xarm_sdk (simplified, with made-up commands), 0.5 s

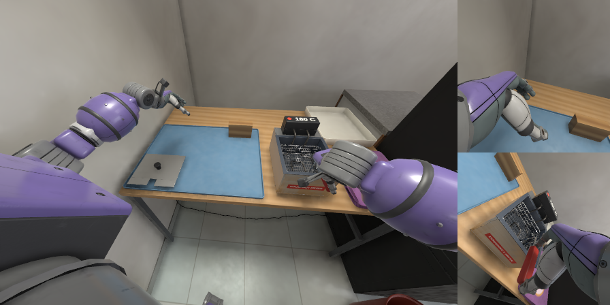R 484 -120 218, 17 -45 -87, 93 36 0, 53, tips 14 1 125, 15 93 126, 6 45 63, -10 43 56. L 577 484 269, 54 -40 -74, -65 -76 -6, 73, tips 15 -3 125, 21 -90 126, 4 -91 126, -13 -91 121. Base. Head 26 45. Camera 96 35 612, 64 31 -71, 43 -90 0
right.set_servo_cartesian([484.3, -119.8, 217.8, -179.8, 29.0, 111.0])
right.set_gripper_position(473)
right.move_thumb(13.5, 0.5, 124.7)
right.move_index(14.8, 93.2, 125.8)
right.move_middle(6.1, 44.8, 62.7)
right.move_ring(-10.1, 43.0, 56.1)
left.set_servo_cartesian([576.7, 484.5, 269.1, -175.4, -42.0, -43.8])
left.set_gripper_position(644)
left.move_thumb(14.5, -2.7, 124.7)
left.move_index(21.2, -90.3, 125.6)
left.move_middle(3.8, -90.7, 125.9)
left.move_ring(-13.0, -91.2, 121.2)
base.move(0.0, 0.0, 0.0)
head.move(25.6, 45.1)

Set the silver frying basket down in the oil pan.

right.set_servo_cartesian([484.6, -119.8, 197.1, -180.5, 28.9, 110.7])
right.set_gripper_position(339)
right.move_thumb(18.6, 47.6, 117.7)
right.move_index(18.3, 48.7, 119.8)
right.move_middle(6.1, 44.9, 62.7)
right.move_ring(-10.1, 43.1, 56.2)
left.set_servo_cartesian([576.5, 484.6, 269.4, -175.4, -42.0, -43.8])
left.set_gripper_position(643)
left.move_thumb(14.7, -2.5, 124.7)
left.move_index(21.2, -90.0, 125.7)
left.move_middle(3.9, -90.8, 125.9)
left.move_ring(-12.9, -92.1, 121.6)
